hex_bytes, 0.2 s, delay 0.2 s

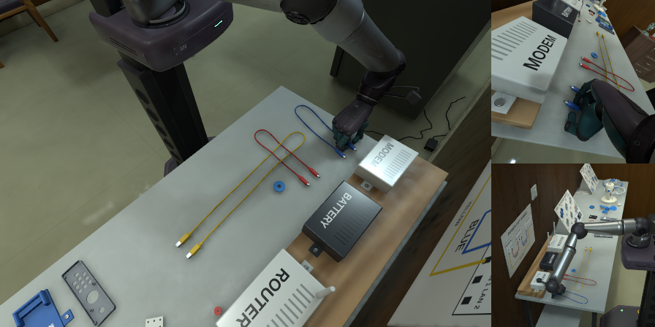R 267 626 438, 11 98 -16, -83 0 -56, 9, tips 17 30 105, 18 64 107, 6 43 74, -10 40 66, -22 39 60. Base. Camera 621, -6 85 53, 100 7 0

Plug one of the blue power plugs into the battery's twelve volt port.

800800800800800800F817FA8137FA8007E07FD800800800800800800800800800800800800
